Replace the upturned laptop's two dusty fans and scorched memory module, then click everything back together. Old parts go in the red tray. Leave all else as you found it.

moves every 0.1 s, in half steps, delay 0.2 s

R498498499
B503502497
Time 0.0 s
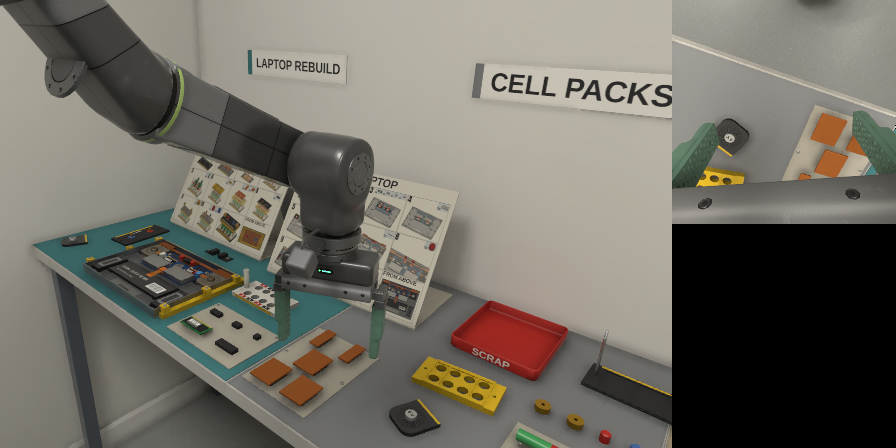C521 R501591382500600500404500527110e443483329

B510507490
B520513481
B530519471
B539524463
B546528456
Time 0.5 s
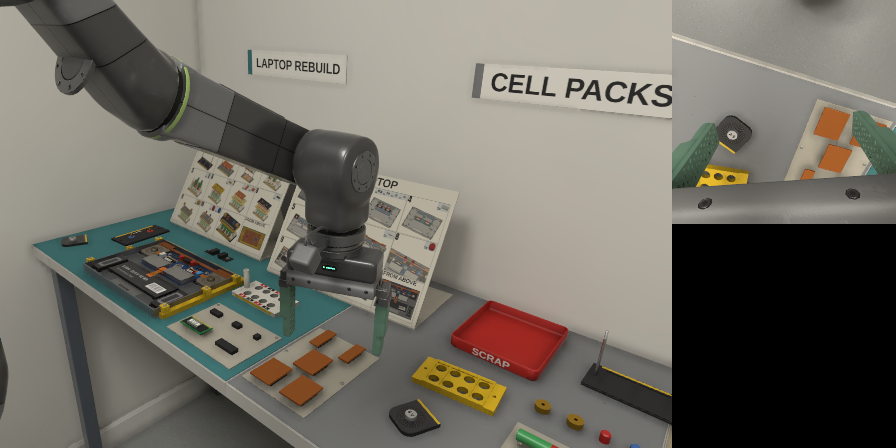C521 R503591385500600500405500531110e443483333

B551530452
B555532449
B556533447
B555532447
B552530450
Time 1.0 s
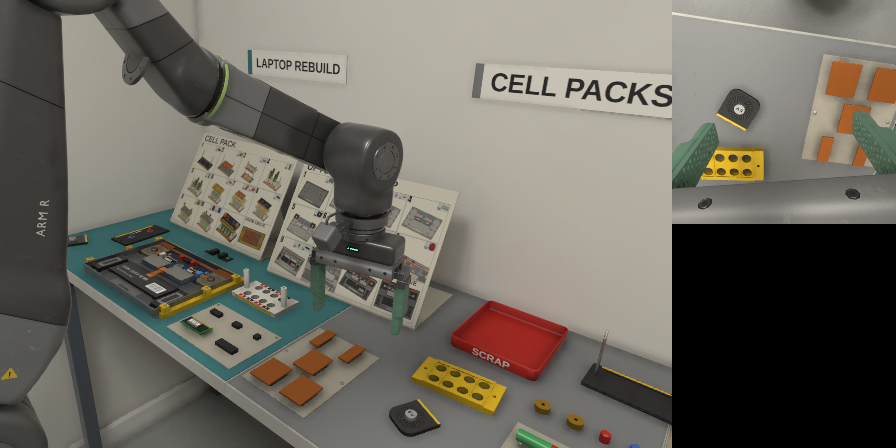C521 R512591399500600500412500547110e444483358

B547528455
B540525462
B532520469
B523514477
B513508487
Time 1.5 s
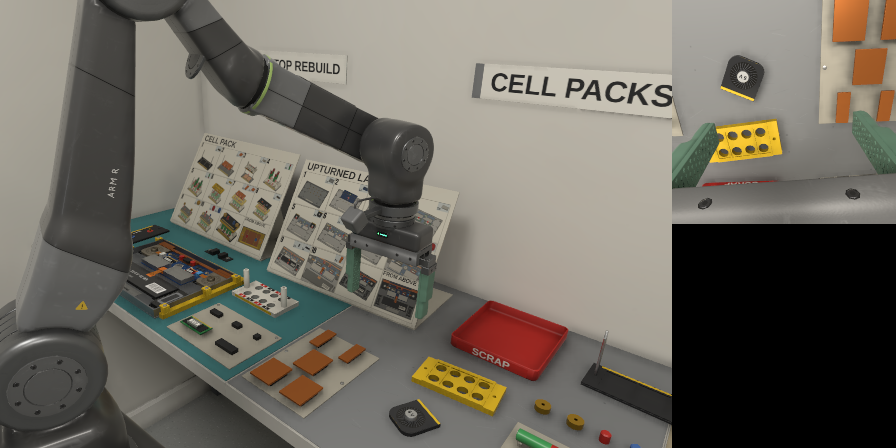C521 R523591412500600500421500561110e449483383

hold
hold
hold
hold
hold
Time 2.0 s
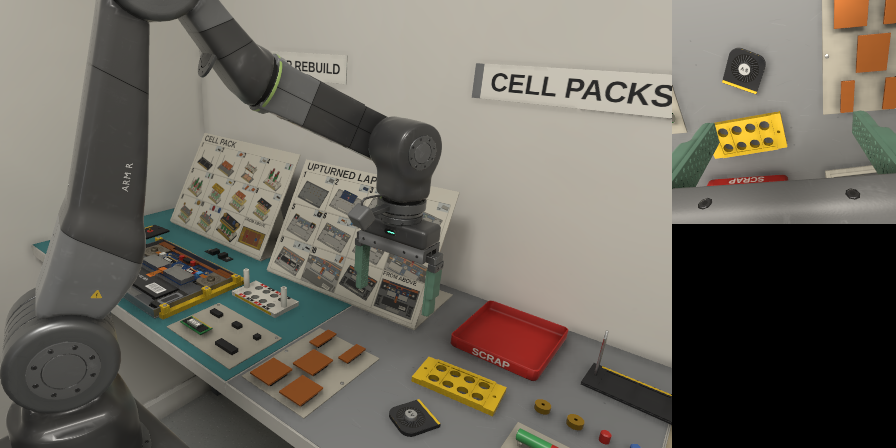C521 R525591413500600500423500564110e451483389

hold
hold
R488500511500496500460
R473502525500490500460
R450504546500482500460
R435508561500474500500
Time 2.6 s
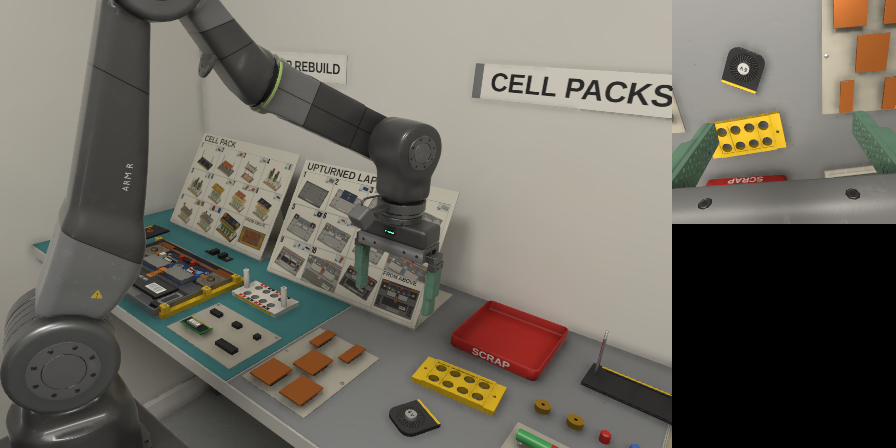C521 R524591415500600500422500562110e450483389

R426508573500470500460
R424508573500470500460
R423510575502470501460
R423510575502470501475
R424510573502470501500
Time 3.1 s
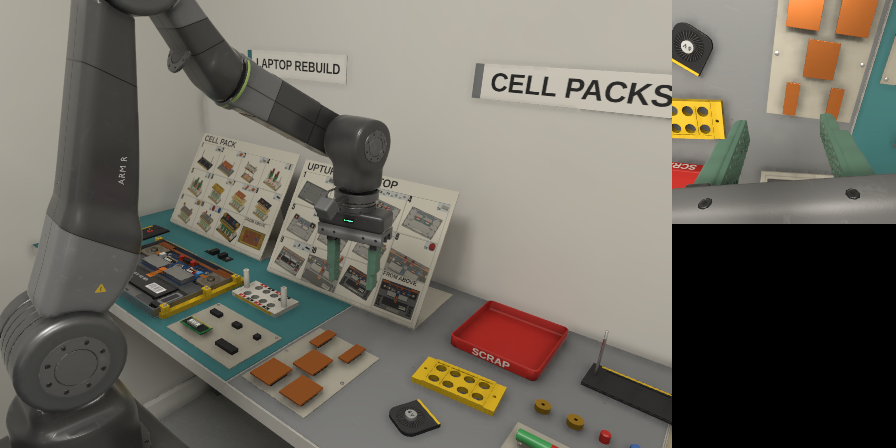C521 R508593431500600499410500543047e443482392

R424510573502470501500
R425512575502470501500
R424514576500470500500
R424514576500470500500
R425514575502470501500
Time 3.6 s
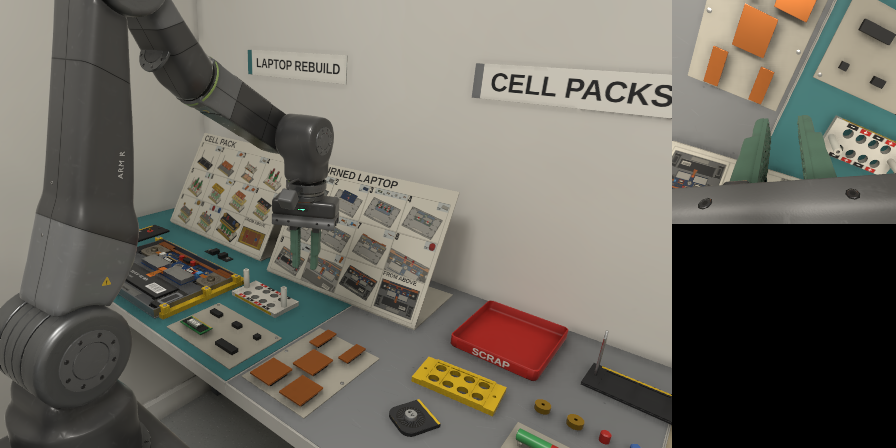C521 R487596452500600500401500516022e437482398

R426516573502470501500
R426518573502470501500
R425518575502470501500
R425516575502468501500
R426516573502468501500
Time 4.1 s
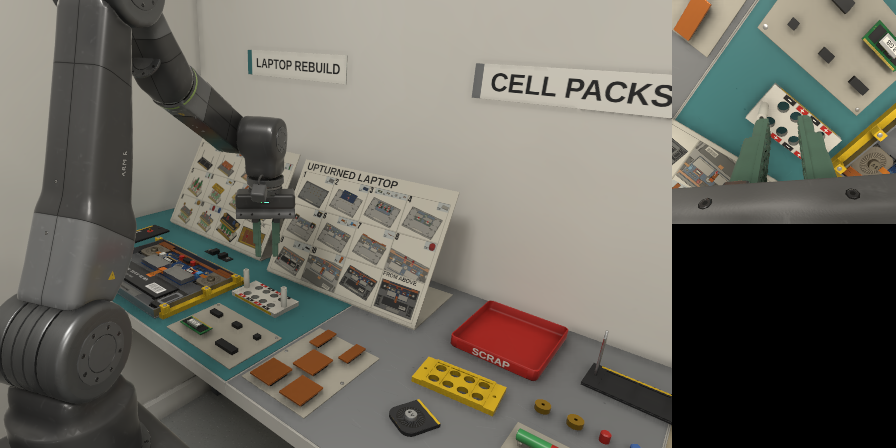C521 R467601473500600499401500487022e432485409

R425518572502470501500
R425518572500470500500
R426518573500470500500
R428520571502472501500
R428522571502472501500
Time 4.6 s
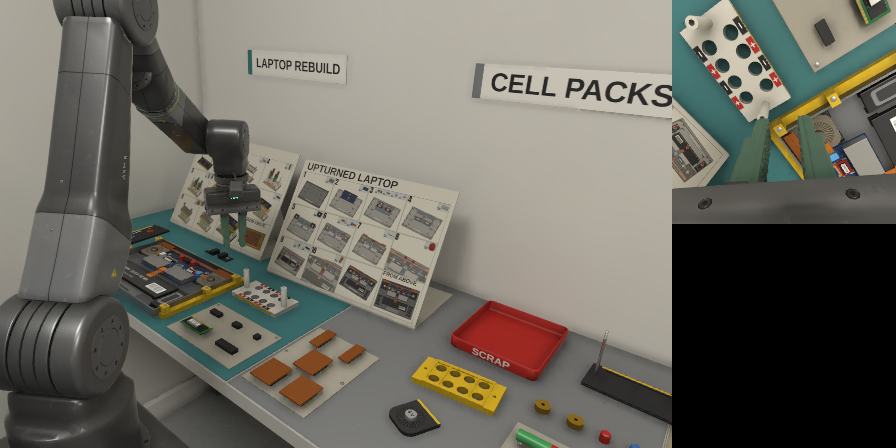C521 R444607495501600499410500456022e423492426

R428520571502470501500
R428520571502470501500
R429520570502472501500
R433518563500474500500
R449514547502480501500
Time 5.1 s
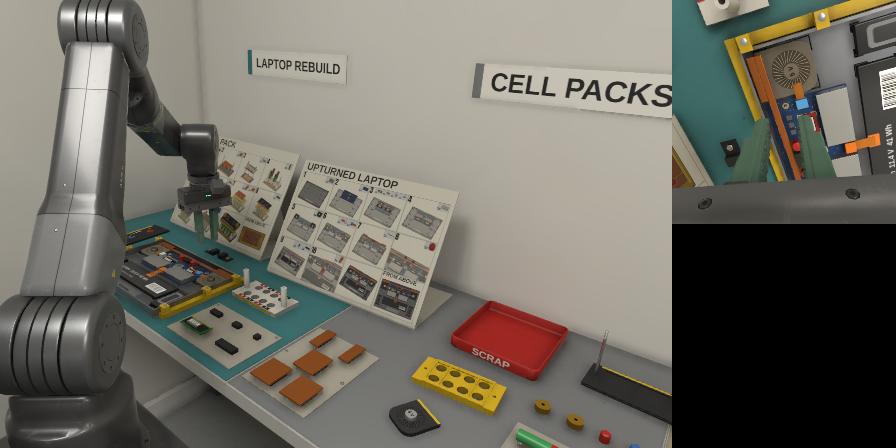C521 R426612514500600500424500435022e416501438

R469508530502486501500
R486502512
hold
hold
hold
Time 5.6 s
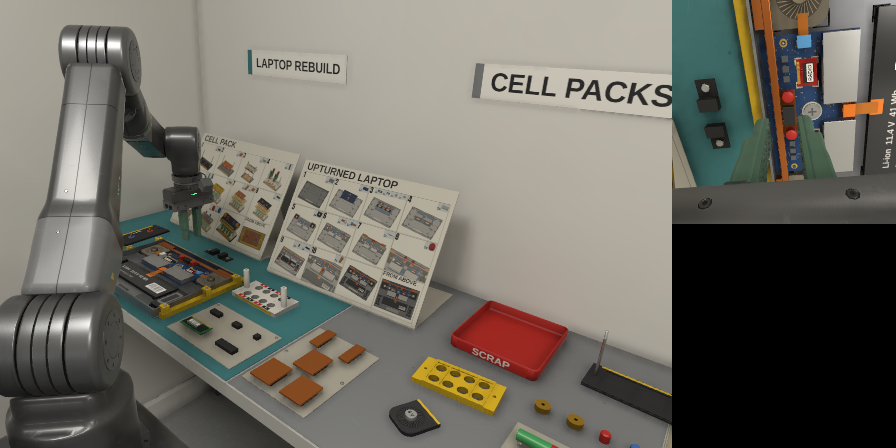C521 R415616526500600500436500423022e410509447

hold
hold
R501496496
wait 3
R501510496
R502524494
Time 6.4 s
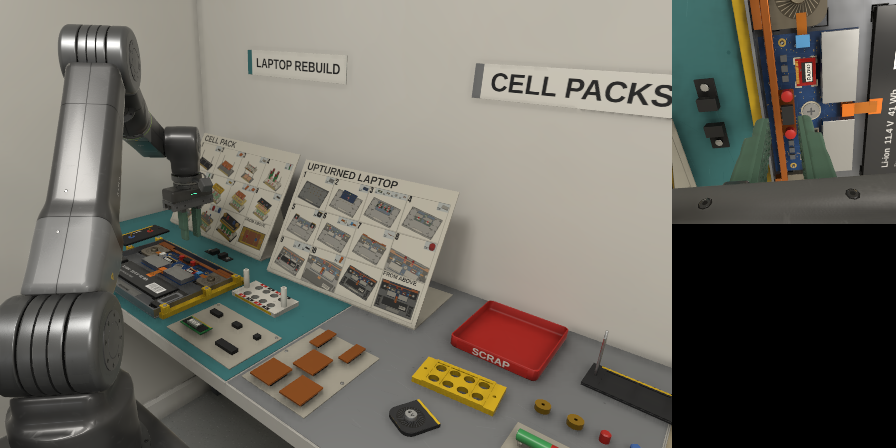C521 R415616526500600500435500424022e410508446

R501544491
R501558491
R500552493
R502540494
R501526496
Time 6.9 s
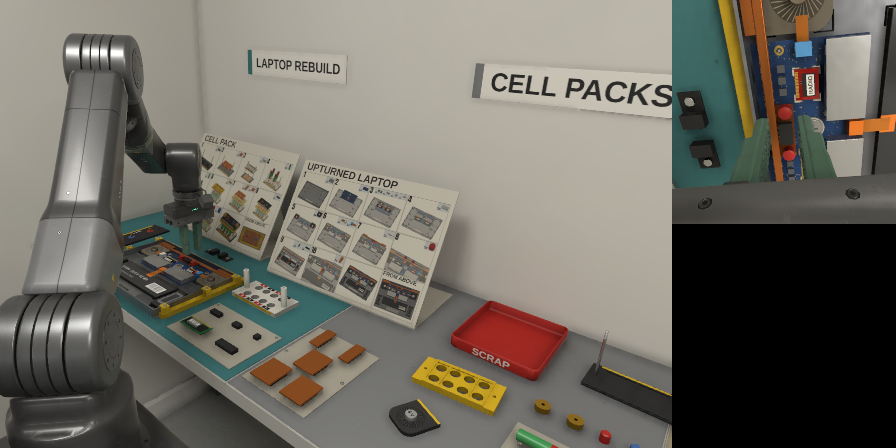C521 R415626524500600500435500424022e410512449

R500518497
R500508497
hold
R501498498
R501498498500500500478
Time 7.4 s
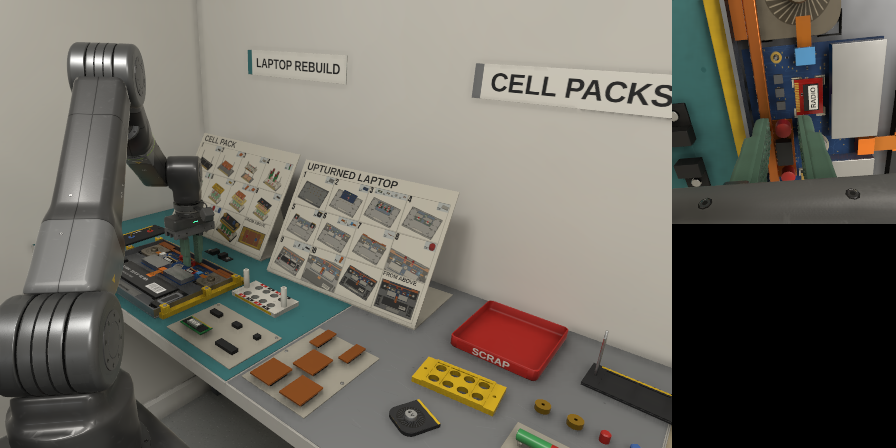C521 R415632524500600500435500424022e409515452

hold
hold
hold
hold
hold
hold
